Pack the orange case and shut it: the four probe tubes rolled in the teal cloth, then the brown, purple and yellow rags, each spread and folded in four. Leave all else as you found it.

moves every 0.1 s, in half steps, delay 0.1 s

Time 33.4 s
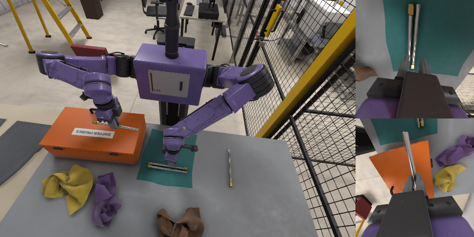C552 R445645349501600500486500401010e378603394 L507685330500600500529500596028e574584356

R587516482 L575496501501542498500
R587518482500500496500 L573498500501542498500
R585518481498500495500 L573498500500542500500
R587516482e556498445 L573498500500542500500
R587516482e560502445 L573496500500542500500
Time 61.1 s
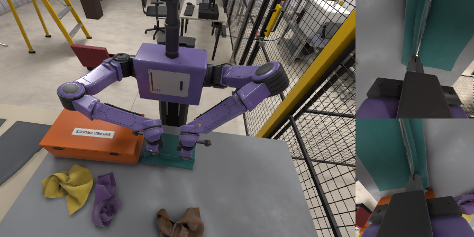C552 R482691343500600501486501401001e403618366 L519691338500600500513500599001e581583358

R501502512 L501502512
R502502519 L502502519
R503504526 L503506526
R505506531 L505506531
R505508536 L506508534
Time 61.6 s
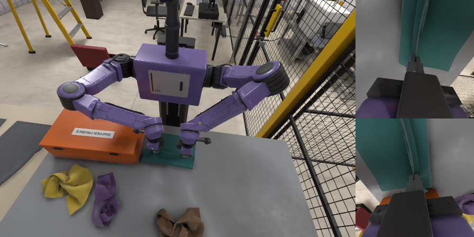C552 R483691346500600500486500401001e403618366 L520692341500600500513500599001e582583359

R505508536 L505508536500502500500
R505510536 L505510536
R504514533e498510499 L504514533
R505518531 L505518531e493500497
R504522529 L504522529500500500500e492504494
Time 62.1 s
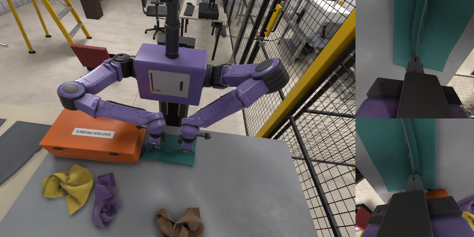C552 R484694354500600500486500401001e403618366 L521694349500600500514500599001e581581360

R502526523 L504526524
R503528521 L503528521
R503526517 L503526517
R500522513 L501522512
R500516509 L501516507
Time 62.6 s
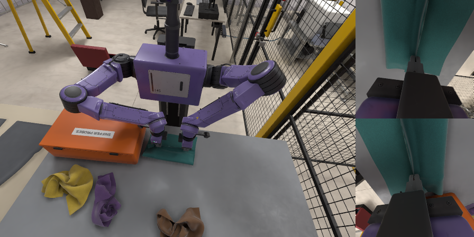C552 R484700359500600501486501401001e404622365 L522700354500600500514500599001e577582358

R501510507 L502510505
hold
hold
hold
R500502500500498500510 L499500502500500500510
hold
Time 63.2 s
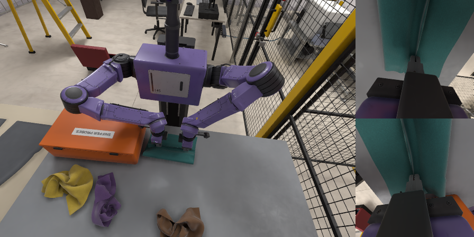C552 R485701360500600500486500401001e404623365 L522702355500600500514500599001e576583358

R500502500497500501500
hold
R500496500 L499494502
R499490502500500500500 L500488504
R498482504 L500474504
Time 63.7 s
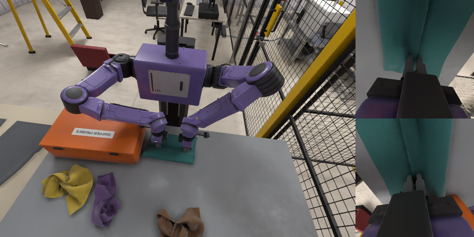C552 R485702360500600499486499401011e405622365 L522701355500600500514500599011e576583358

R500472504500500500503 L504462506500500500512
R505462503e499482502 L519452502500500504500e560486536
R511456501500500500511 L535452497501500512519
R518458491 L553468488502500519500
R522466482502500501515 L563486480503500521515
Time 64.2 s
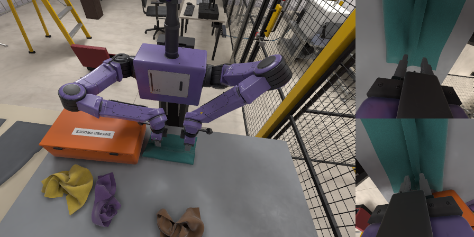C552 R485694361500600499486499401026e405617365 L526692355495600500514501599038e592581367

R527476473 L569500476504500524500
R530486466500500500514 L568504475504500524514e627578577
R534492463 L568504475504500524500e616590585
R534494461500500500514 L568504475505498522515e600594591
R531494464 L561504479504500520500
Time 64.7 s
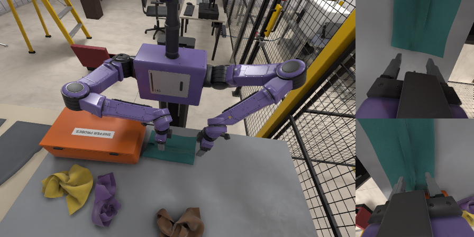C552 R492690354500600500486500401067e412616362 L541691350476597503514500599081e620598385

R526494470 L550506484503500517500e548566566
R522496473498500499508 L541504489504502515508e500472531
R519496474 L540502486502500514500e469412509
R519496476500500500503 L543500481501498512503e455396496
R514496480 L536500482499498511500e466432497
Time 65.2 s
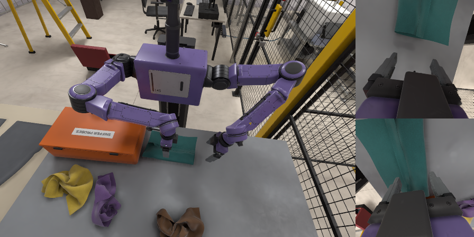C552 R498689347500600500486500401076e416616361 L551692347463593506515499599090e624599393

R513498486 L528500487e479462498
L517500493500500504500e489482499
R504500497
L500500500
hold
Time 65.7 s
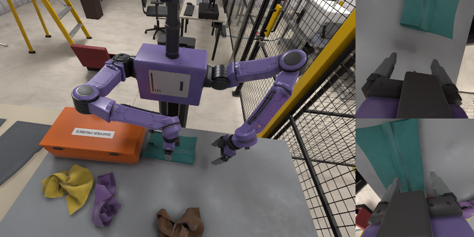C552 R500688344499600500486500401079e419616360 L556692344458591506514500599093e619589392

hold
hold
hold
R500504500
R500508500498500499495
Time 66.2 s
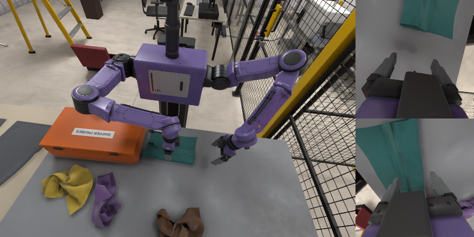C552 R500688344499600500486500401079e419616360 L556692344458591506514500599093e619589392

R500518500e501518498
R500528500501500498496
R499542497
R499550497
R500548500
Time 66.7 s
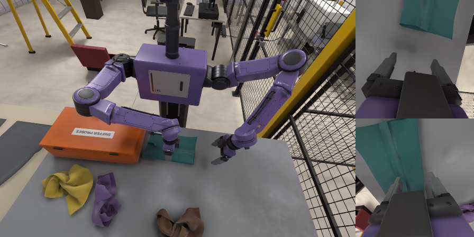C552 R500694344500600500486500401070e419621360 L556692344458591506514500599093e619589393

R500540500e501528498
R500528500
R500518500498500499493
R501510503
R499504506500500500491
